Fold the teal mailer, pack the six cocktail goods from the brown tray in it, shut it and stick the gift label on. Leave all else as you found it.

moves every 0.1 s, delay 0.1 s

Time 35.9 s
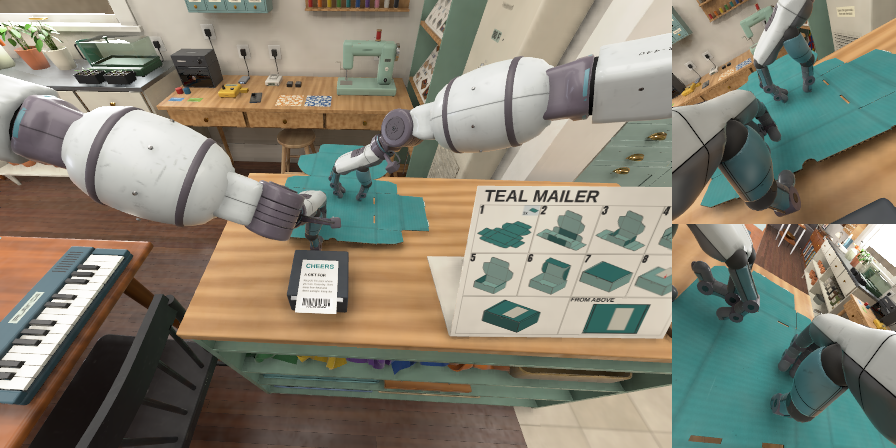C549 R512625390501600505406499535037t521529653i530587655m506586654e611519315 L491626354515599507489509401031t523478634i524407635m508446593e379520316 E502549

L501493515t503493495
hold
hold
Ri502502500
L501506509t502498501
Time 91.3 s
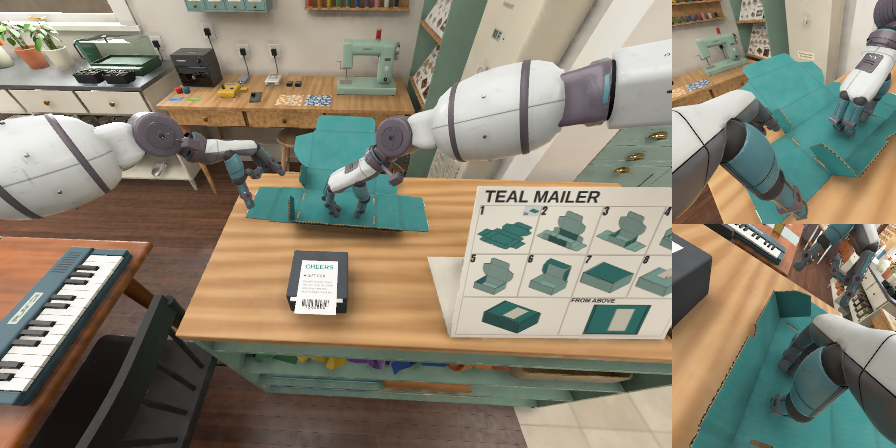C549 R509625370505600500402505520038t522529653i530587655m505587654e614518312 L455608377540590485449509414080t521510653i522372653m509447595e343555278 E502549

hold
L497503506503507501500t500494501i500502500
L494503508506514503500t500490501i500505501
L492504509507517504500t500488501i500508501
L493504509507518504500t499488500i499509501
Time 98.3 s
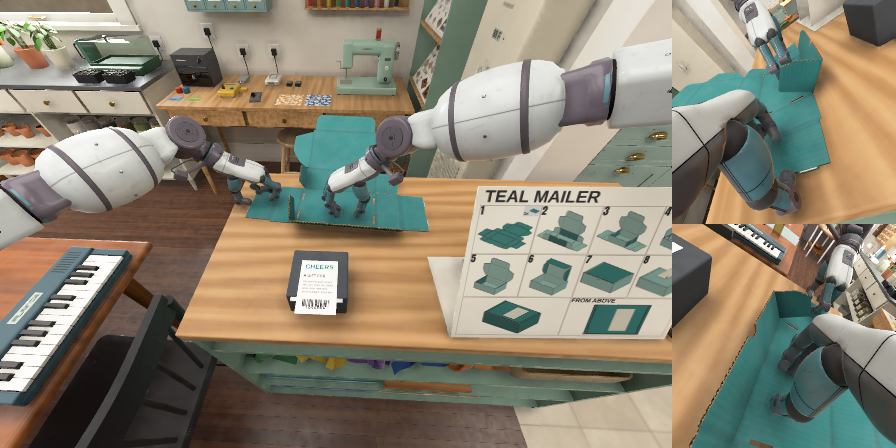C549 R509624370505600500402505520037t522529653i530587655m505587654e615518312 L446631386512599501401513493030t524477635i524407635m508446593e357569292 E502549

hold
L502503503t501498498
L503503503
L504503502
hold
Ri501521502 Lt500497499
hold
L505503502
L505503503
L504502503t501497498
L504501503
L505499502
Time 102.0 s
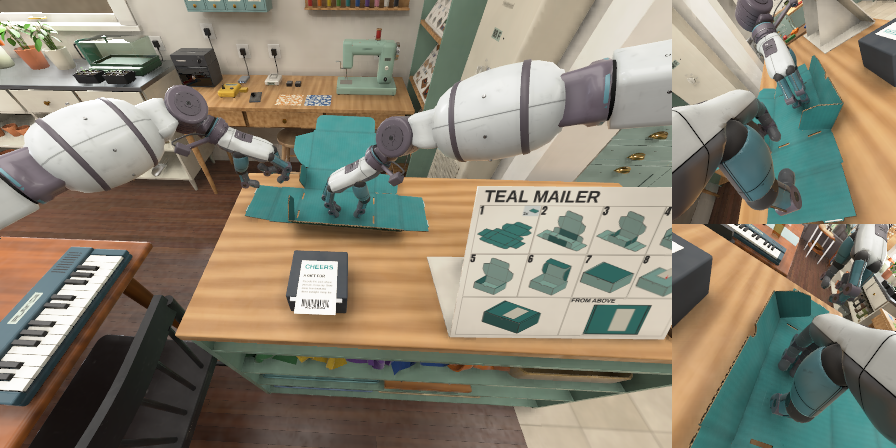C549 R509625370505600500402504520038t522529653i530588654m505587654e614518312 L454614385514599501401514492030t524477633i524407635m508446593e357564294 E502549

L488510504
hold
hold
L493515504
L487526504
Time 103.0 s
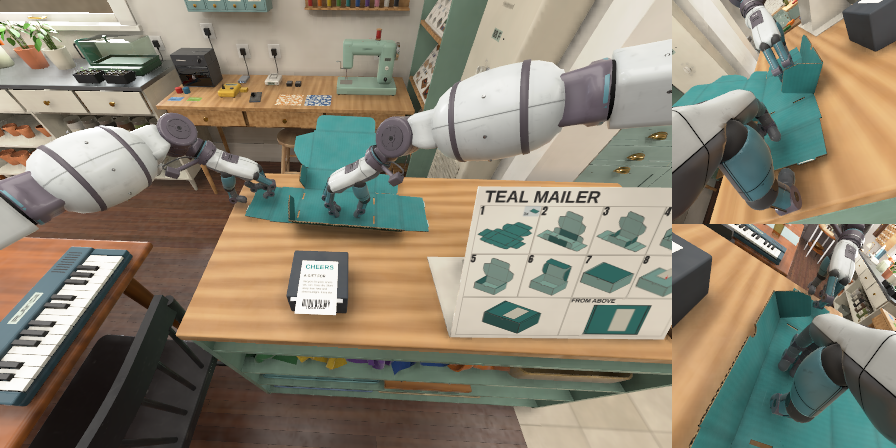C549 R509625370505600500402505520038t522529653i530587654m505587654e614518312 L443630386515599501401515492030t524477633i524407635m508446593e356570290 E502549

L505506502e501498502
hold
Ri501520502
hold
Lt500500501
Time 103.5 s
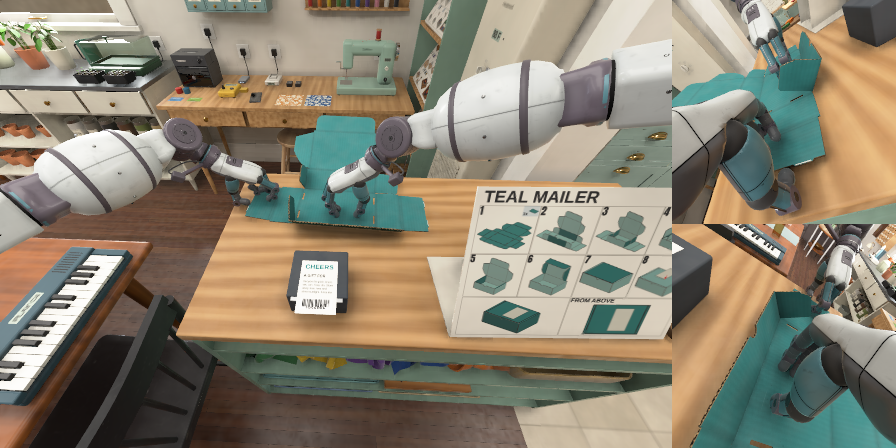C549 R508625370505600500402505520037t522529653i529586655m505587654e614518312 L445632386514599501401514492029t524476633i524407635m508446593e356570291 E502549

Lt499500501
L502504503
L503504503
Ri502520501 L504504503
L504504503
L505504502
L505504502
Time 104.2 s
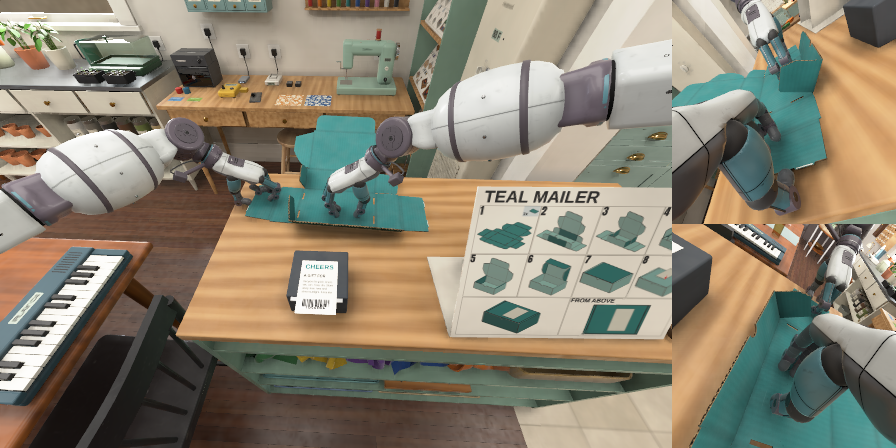C549 R509625370505600500402505520038t522529653i530587654m505587654e614518312 L446632386514599501401514492029t524477634i524407635m508446593e357570292 E502549

L504502502t501499500
Ri501519503 L504500502t501499500
L504497502
Rm501500500 L505494502
Ri501520503 L506492502t502498499
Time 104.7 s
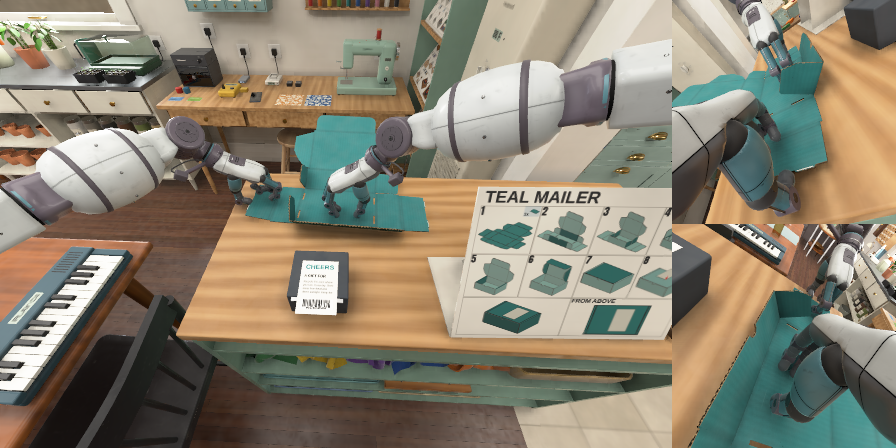C549 R509625370505600500402505520037t522529653i530586654m505587654e615518312 L447630385514599501401514492031t523478634i524407635m508446593e357570292 E502549

L506491502
L507490502
Rm499500500 L508489502t502497499
L508488502
L508488502t501498499
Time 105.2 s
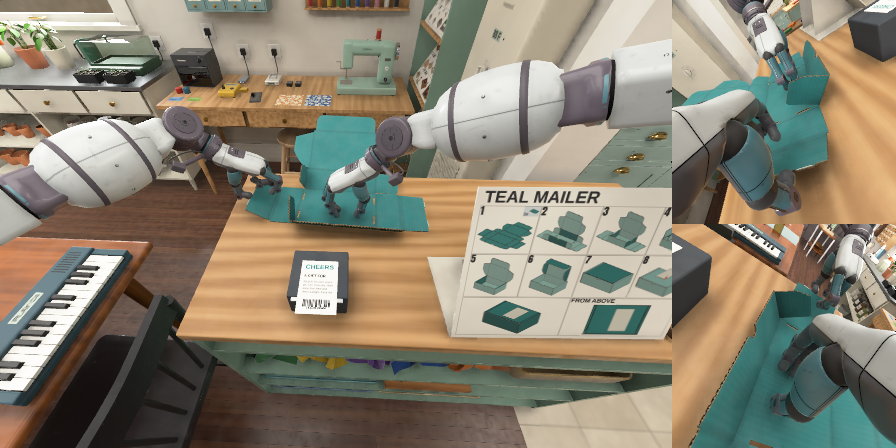C549 R509625370505600500402505520037t522529653i530587655m506587654e615518312 L449624385514599501401514492030t524477634i524407635m508446593e357568292 E502549

Ri501520502 L509488502
L509490502
L507494502t501499499
hold
Ri500520502
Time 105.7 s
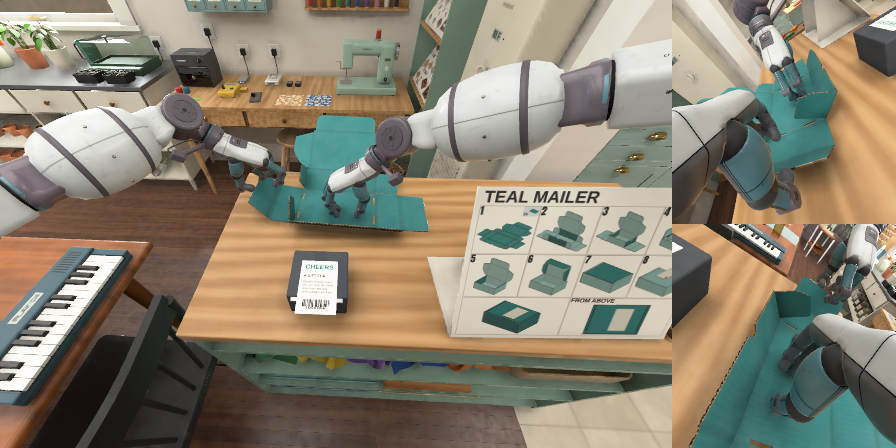C549 R509625370505600500402505520037t522529653i530587655m505587654e614518312 L452617385514599501401514492029t524476633i524407635m508446593e357566294 E502549

hold
L502502502
L510498502t500500501
L519494502500501500500
L525494501
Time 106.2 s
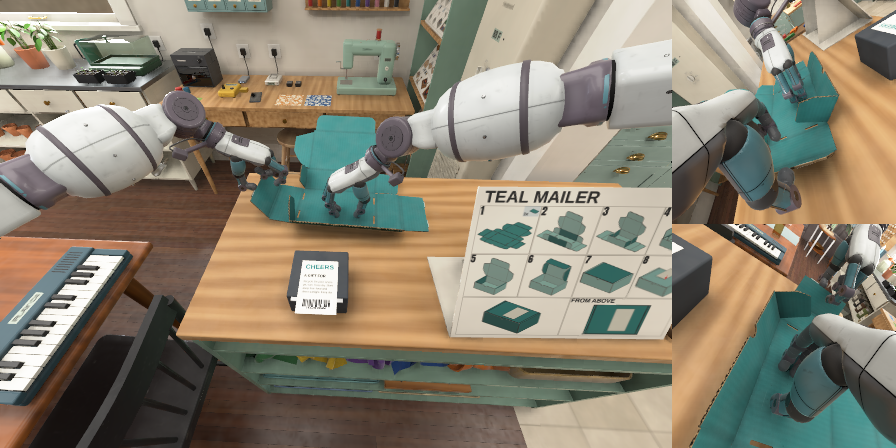C549 R509625370505600500402505520037t522529653i529587655m505587654e615518312 L455616385514599501401514492029t524476633i524407635m508446593e357566294 E502549

Ri501520502 L521496501
L501500503
L477504505t500501500e492496493
L462516507e488499487
Ri501519502 L461527507
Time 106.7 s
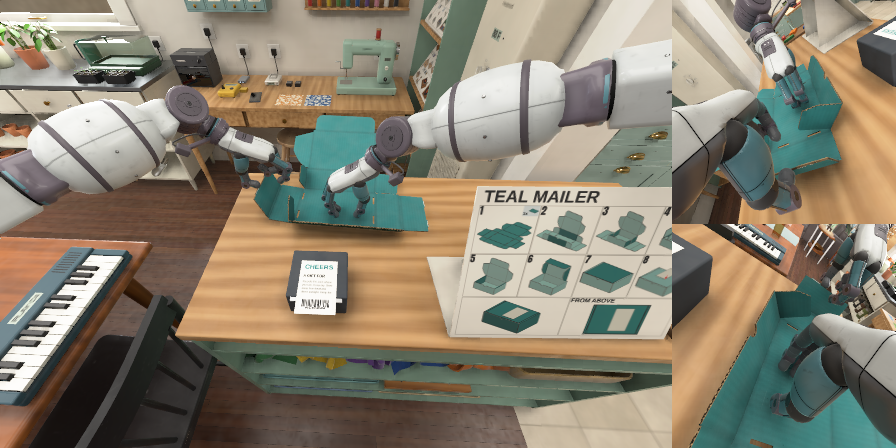C549 R508625370505600500402504520038t522529653i530587655m505587654e614518312 L454614385514599501401514493029t525476634i524407635m508446593e358565295 E502549

L475536505
L494538504
L515531502
L528520501e510506509
L530510500
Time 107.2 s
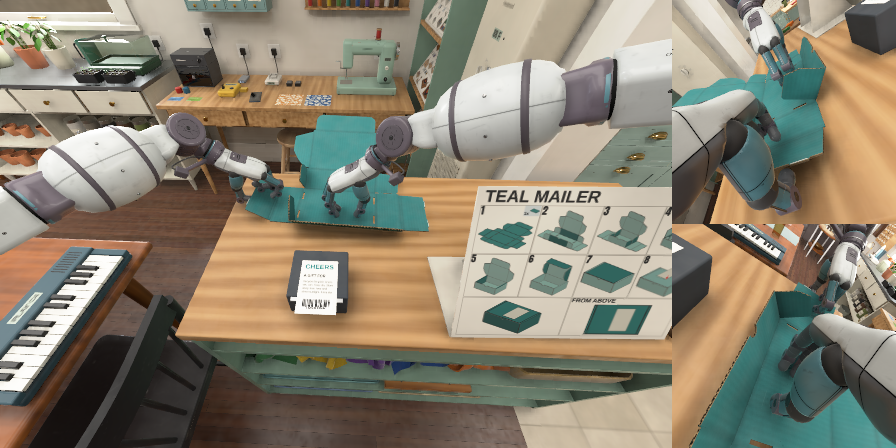C549 R509624370505600500402505520037t522529653i530587655m505587654e615518312 L450629385515599501401515493030t525477634i524407635m508446593e357571292 E502549

L525503501
Ri501519502 L517498500
L510493501
L507486502500500496500t500499500
L509478502500500492500
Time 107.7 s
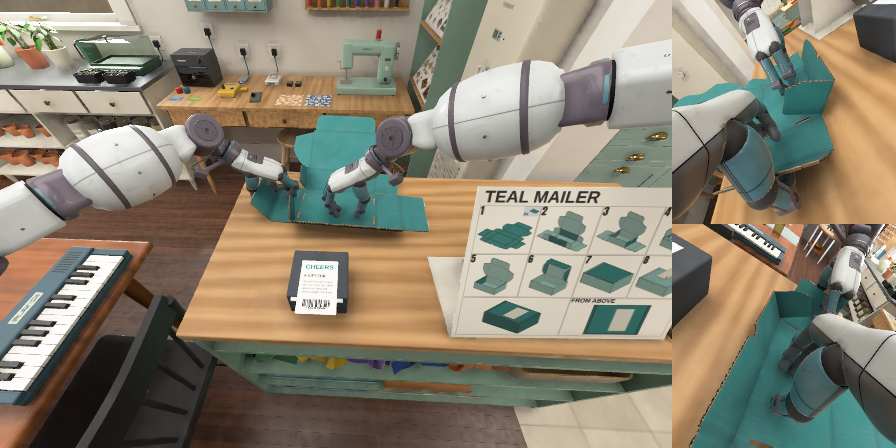C549 R509625370505600500402505520037t522529653i530587655m505587654e614518312 L460628384515599501401515493030t524477634i524407635m508446593e361571296 E502549

L513474501500500491500e497498498
L518472501501500491500t499499499e499498500
L522475501501500490500e501501501
L525478501500500490500
L525485501500500492500
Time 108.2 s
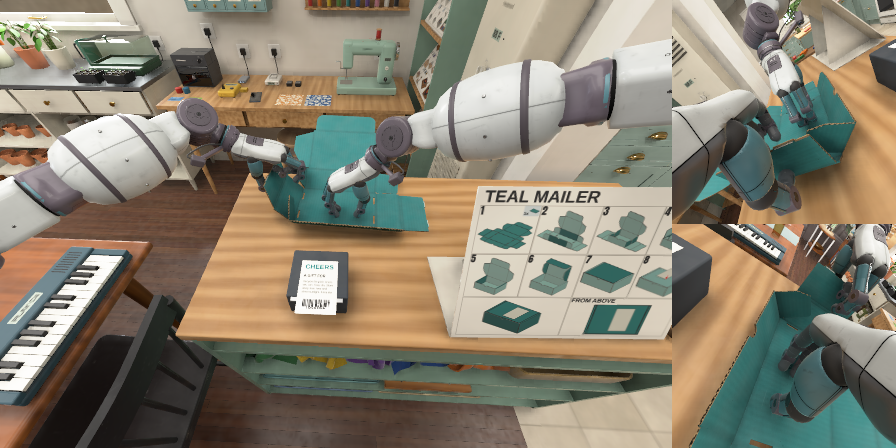C549 R509625370505600500402505520037t522529653i530587655m505587654e615518312 L469612383531595502405531494030t524477634i524407635m508446593e360571295 E502549

L525491501500500494500
L523495501500500496500t500498499m500500499
L521497502500500497500
L513499503
L502500503
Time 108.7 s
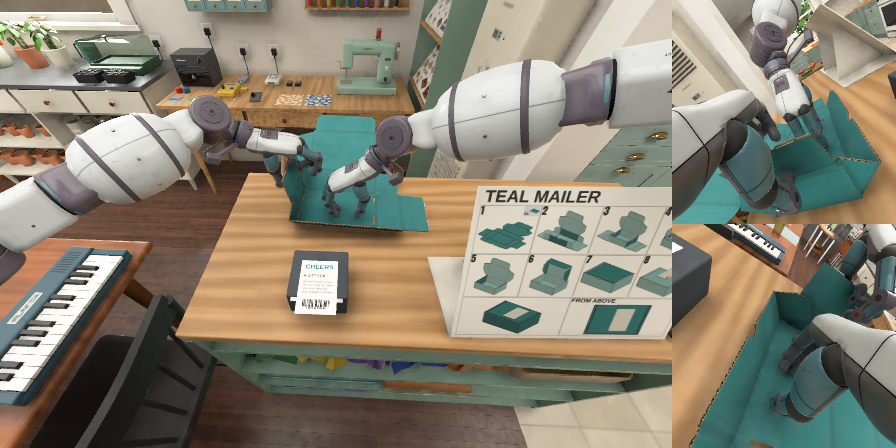C549 R509624370505600500402505520037t522529653i530587655m505587654e614518312 L482607382538592502408538494031t524478634i524407635m508445593e364574298 E502549

L487501504t499497498m500501500e494496495
L473501505499499499500e489495490
L461498506t499497498e485495486
L456495506e485494486
L461490506e487492488
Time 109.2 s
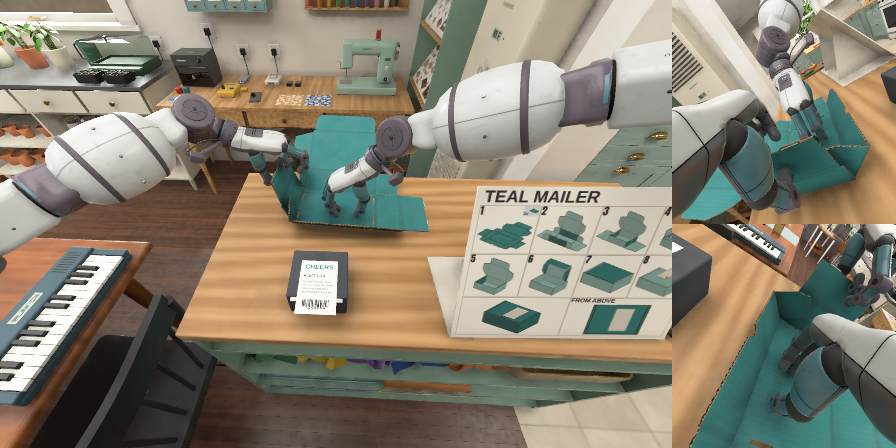C549 R508624370505600500402504520037t522529653i530587655m505587654e614518312 L470606383539592503408539493028t524475632i524407635m508446593e360572295 E502549

L469488506t500501501e490492491
L473488506t501502501e492492494
L476488505e493492494
L484493504
hold
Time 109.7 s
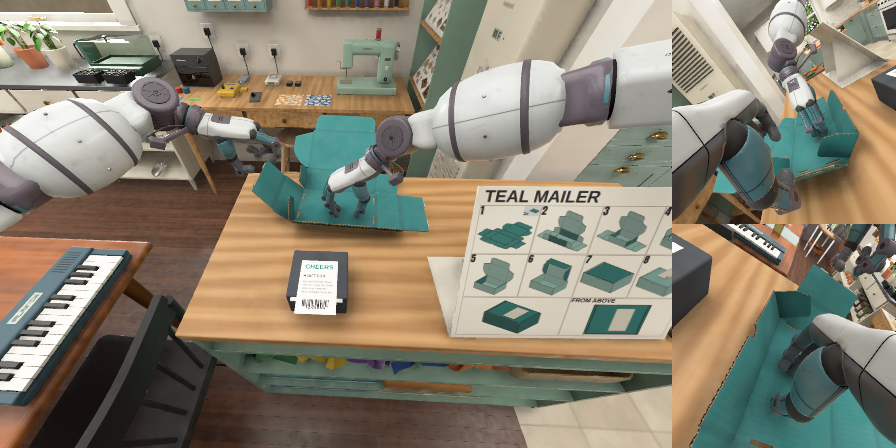C549 R509625370505600500402505520038t522529653i530587655m505587654e614518312 L455598385539592503408539493029t524476633i524407635m508446593e354568290 E502549

hold
L500503504
L500502504500500500500
Ri501518502
R502517502 L499503503
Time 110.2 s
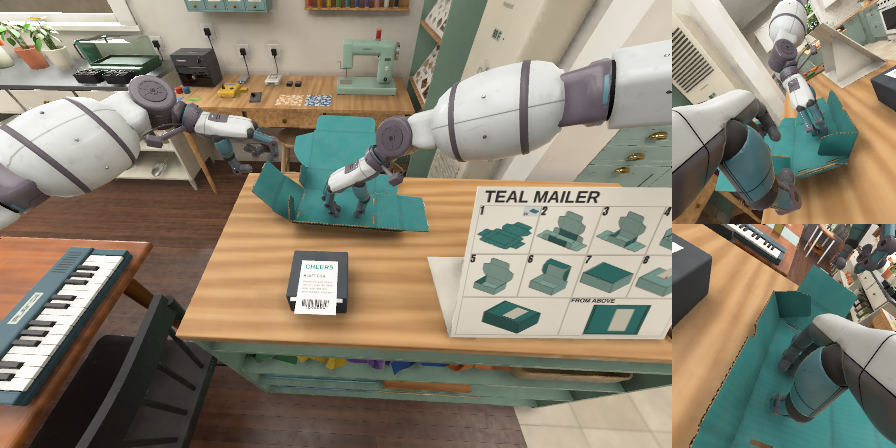C549 R508625370505600500402505520037t522529653i530587655m505587654e614518312 L454598385539592503408539493029t524476633i524407635m508446593e354568289 E502549

R502505506
R502493511
R500482514e492484502
R499479510i499494500e492482500
R499487504i499485498e496490500
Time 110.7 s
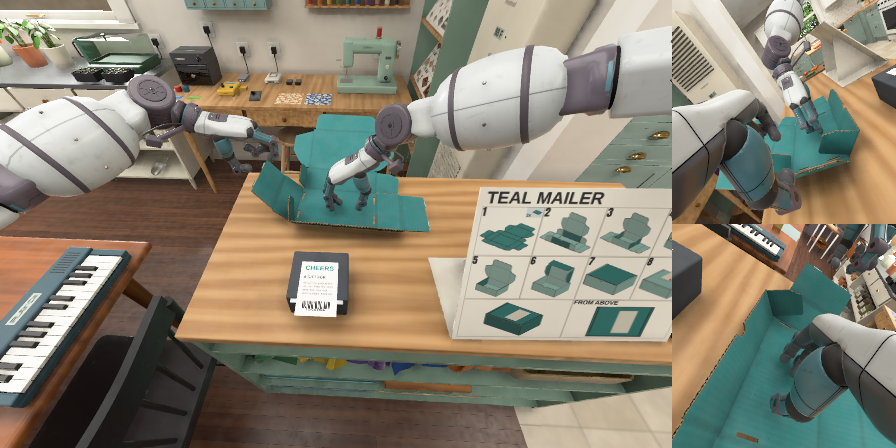C549 R510619373508600499402508519046t522529653i531605657m505587654e613516310 L454599384539592502408539493029t524476633i524407635m508446593e354568288 E502549

Ri499484498
hold
hold
hold
Ri500499500
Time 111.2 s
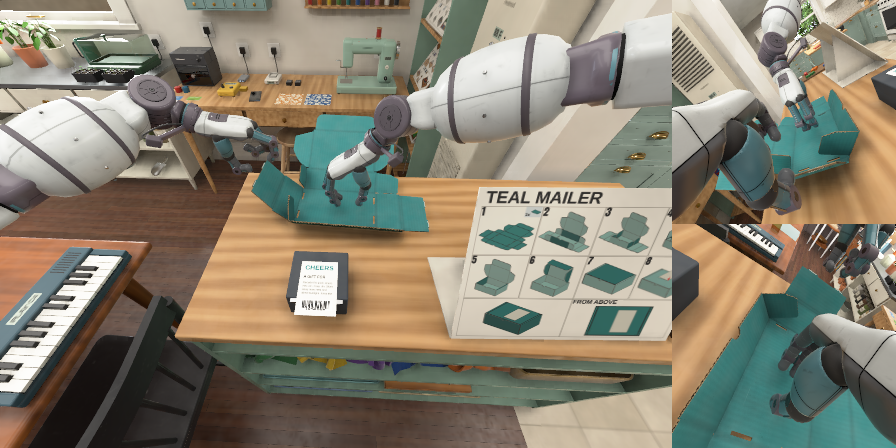C549 R510618374509600500402509520038t522529653i530588655m505587654e612513311 L454598384539592502408539493029t524476633i524407635m508446593e354568288 E502549

R500502499
hold
hold
R500501500
hold
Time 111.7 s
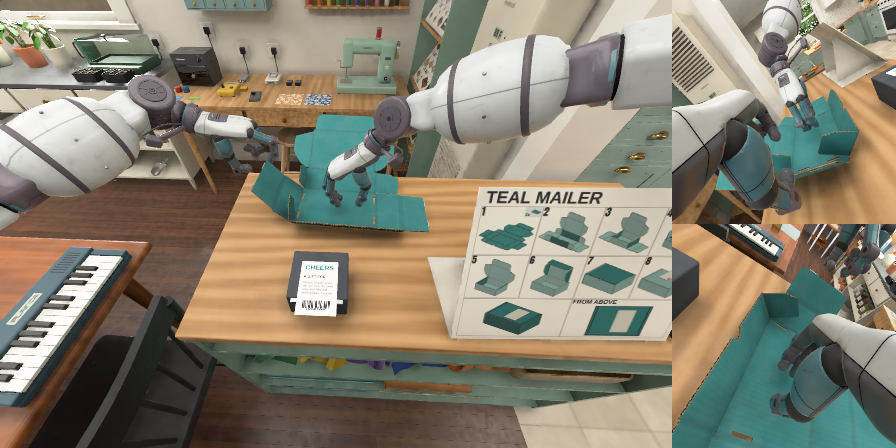C549 R510618374509600500402509520037t522529653i530587655m505587654e612513311 L454599384539592502408539493029t524476633i524407635m508446593e354568288 E502549

R500500499 L500500500
R500494500e511518497 L501494500e505509500
R500486500501500500500e520534494 L501485500501501500500e511515499
R501478501e519536491 L501477500e515512499
R501471501501500500500e513530490 L501471500501500500500e517505499
R500469501e508523489 L500469499e517499499
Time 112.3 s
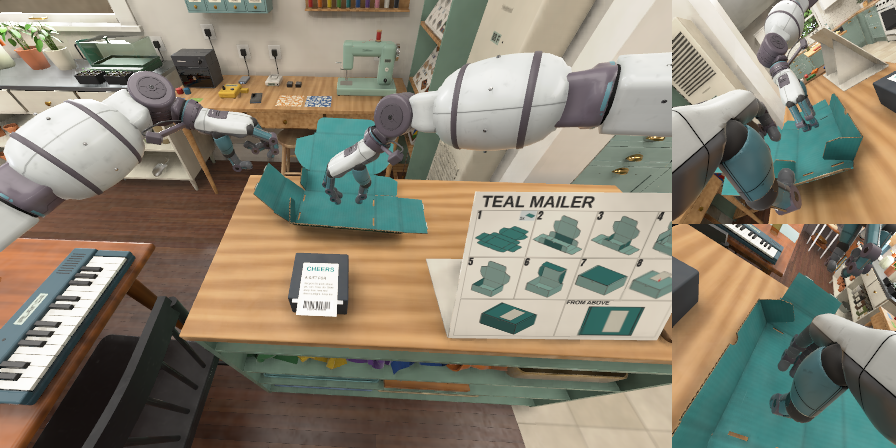C549 R510616376509600501402509520037t522529653i530587655m505587654e619528310 L454597386540592503408540494029t524476633i524407635m508446593e358576290 E502549

R499472500e502514490 L499472499e516494499
R500476500501500500500e499508490 L499475500e516491499
R500478500e497505490 L500478500500500501500e516489499
R500479500e494504490 L501479500e516488498
R500482500e492504489 L501482500e516488497
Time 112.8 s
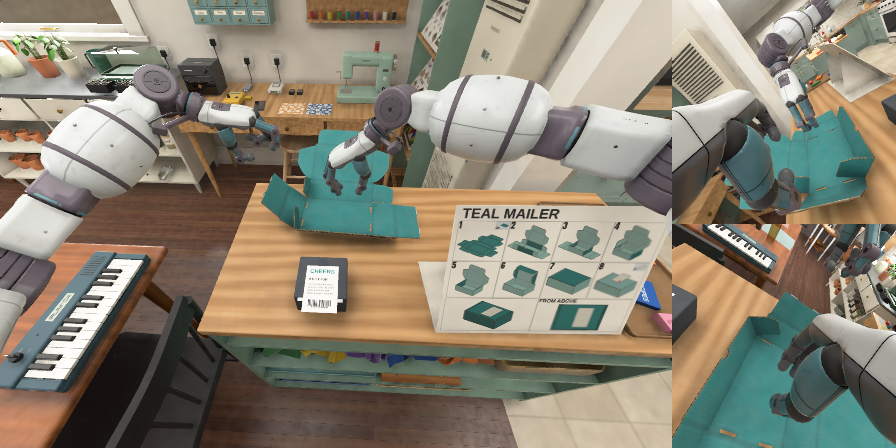C549 R510615384509600502402509520037t522529653i530587655m505587654e620550312 L455596394540592504408540494029t524476633i524407635m508446593e367588296 E502549

R499485499499500500500e489508488 L501484500e519490497
R499491498e487513486 L500490500499500500500e521492496
R499500498498500500500e485517485 L500500500e522496495
R500508498e488522490 L500509499498500501500e517504497
R500509499e495517496
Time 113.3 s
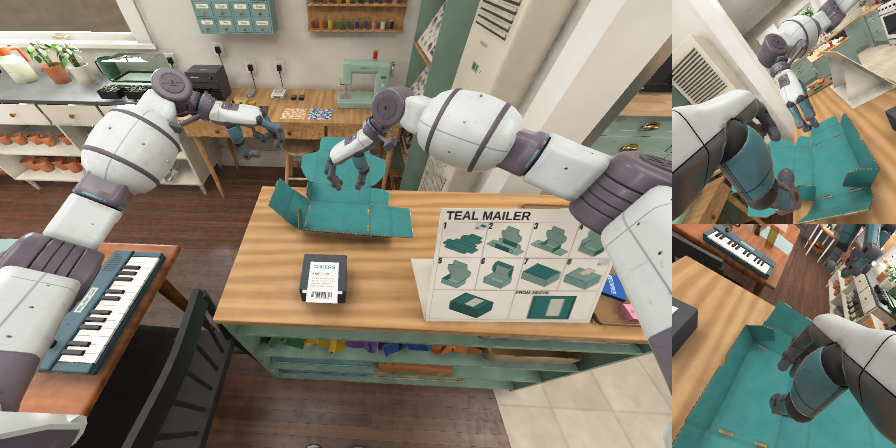C549 R511621395509600500402509520037t522529653i530587655m505587654e615568318 L455602406540592504409540494029t524476633i524407635m508446593e377596306 E502549

L500505500
L500494502
hold
Re500495501
Re503482504
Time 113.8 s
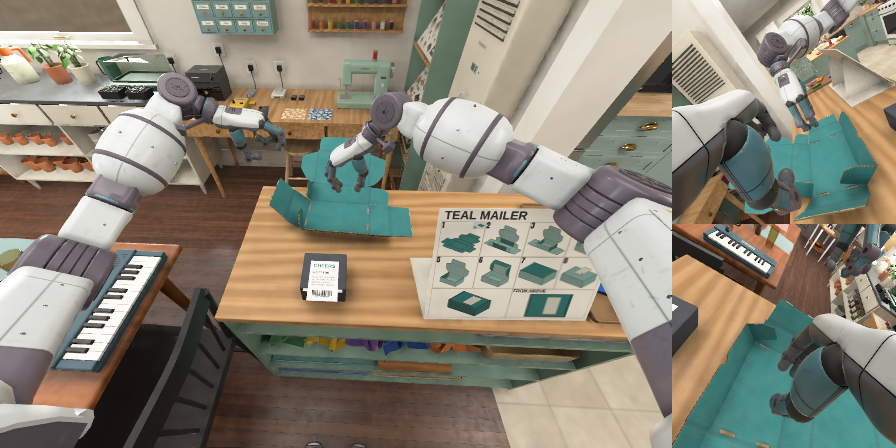C549 R511624396509600500402509520037t522529653i530587655m505587654e614573317 L455605406539592502408539493029t524476633i524407635m508446593e379599307 E502549

Re505468505
Re504463506
Re503463505
Re501463505
Re499464505
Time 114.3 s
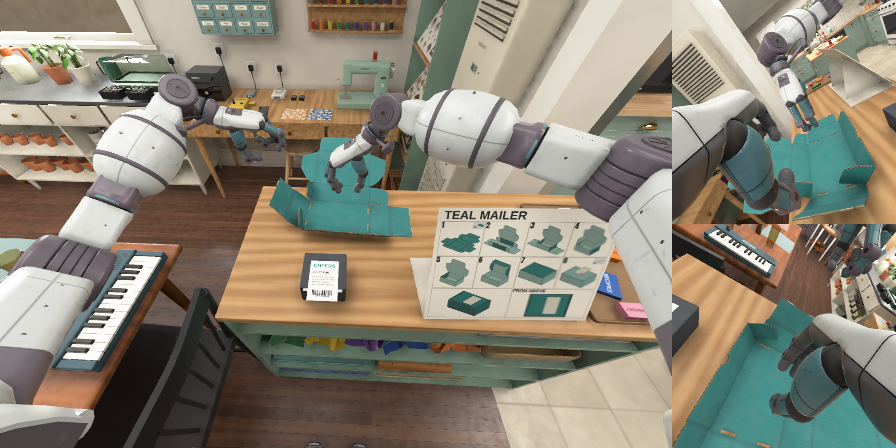C549 R511625396509600500402509520037t522529653i530587655m505587654e615558320 L455605406539592502408539493029t524476633i524407635m508446593e379599306 E502549

Re497464505
Re495465504
Re493465504
Re491465504
Re489467504
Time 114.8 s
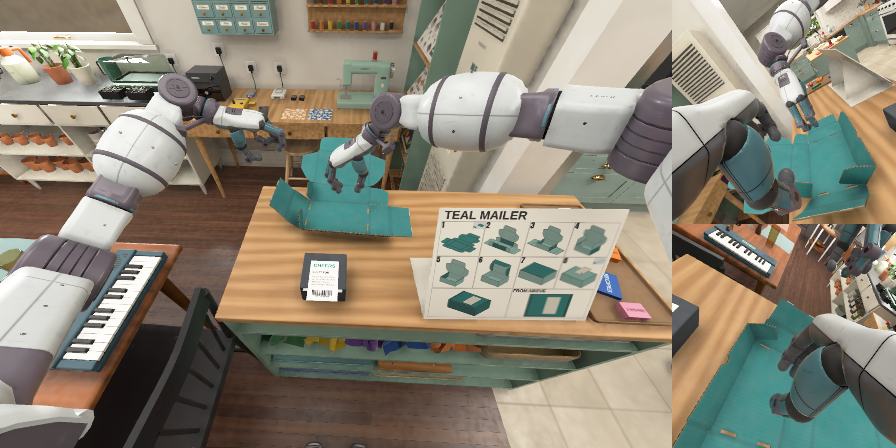C549 R511624396509600500402509520037t522529653i530587655m505587654e613539322 L455605406539592503408539493029t524476633i524407635m508446593e379598306 E502549

Re488468503
Re487468503
Re485470503
R500500500e484472502
Re483472501
